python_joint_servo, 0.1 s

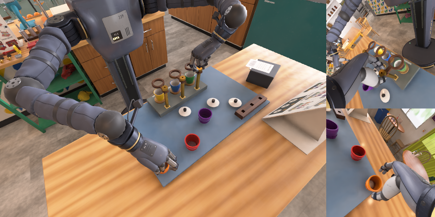R joints 82 41 -87 73 83 -50 3, 685 -209 93, 0 0 -100, 86 50 0, 71, tips 15 4 124, 24 90 126, 6 90 125, -10 41 66, -21 39 60. L joints 91 48 -88 90 126 -82 -74, 492 171 167, 0 0 -100, 43 90 0, 18, tips 15 -29 124, 24 -62 125, 7 -63 126, -10 -43 56, -22 -42 51. Torso joints 703. Base. Camera 860 -269 589, -54 32 -78, 61 78 -10
right.servo_j([1.437, 0.710, -1.517, 1.282, 1.446, -0.867, 0.061])
right.gripper.move(0.071)
right.move_thumb(0.015, 0.004, 0.124)
right.move_index(0.024, 0.090, 0.126)
right.move_middle(0.006, 0.090, 0.125)
right.move_ring(-0.010, 0.041, 0.066)
right.move_little(-0.021, 0.039, 0.060)
left.servo_j([1.583, 0.829, -1.532, 1.572, 2.199, -1.427, -1.299])
left.gripper.move(0.018)
left.move_thumb(0.015, -0.029, 0.124)
left.move_index(0.024, -0.062, 0.125)
left.move_middle(0.007, -0.063, 0.126)
left.move_ring(-0.010, -0.043, 0.056)
left.move_little(-0.022, -0.042, 0.051)
torso.move(0.703)
base.move(0.000, 0.000, 0.000)

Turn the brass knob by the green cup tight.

right.servo_j([1.438, 0.708, -1.517, 1.281, 1.446, -0.868, 0.061])
right.move_index(0.024, 0.090, 0.125)
right.move_ring(-0.010, 0.041, 0.065)
right.move_little(-0.021, 0.039, 0.059)
left.servo_j([1.579, 0.839, -1.530, 1.581, 2.193, -1.412, -1.279])
left.move_thumb(0.015, -0.028, 0.124)
left.move_index(0.024, -0.063, 0.125)
left.move_middle(0.007, -0.064, 0.126)
left.move_ring(-0.010, -0.044, 0.055)
left.move_little(-0.021, -0.042, 0.051)
